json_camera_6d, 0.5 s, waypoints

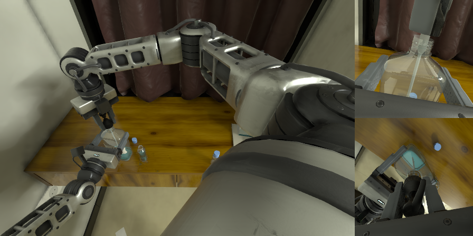R -236 18 506, 0 71 71, 63 -55 55, 30. L -236 61 563, 17 -70 69, 98 12 -12, 82. Base. Head -48 45. Camera 1338, 0 -71 -71
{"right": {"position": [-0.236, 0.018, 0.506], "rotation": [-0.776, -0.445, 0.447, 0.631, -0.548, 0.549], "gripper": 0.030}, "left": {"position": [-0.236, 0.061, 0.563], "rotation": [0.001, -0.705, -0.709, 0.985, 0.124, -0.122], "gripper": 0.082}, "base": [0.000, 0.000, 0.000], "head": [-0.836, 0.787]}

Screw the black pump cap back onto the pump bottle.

{"right": {"position": [-0.235, 0.028, 0.515], "rotation": [-0.776, -0.445, 0.448, 0.631, -0.548, 0.549], "gripper": 0.020}, "left": {"position": [-0.236, 0.061, 0.563], "rotation": [0.001, -0.704, -0.710, 0.985, 0.124, -0.122], "gripper": 0.071}, "base": [0.000, 0.000, 0.000], "head": [-0.836, 0.787]}
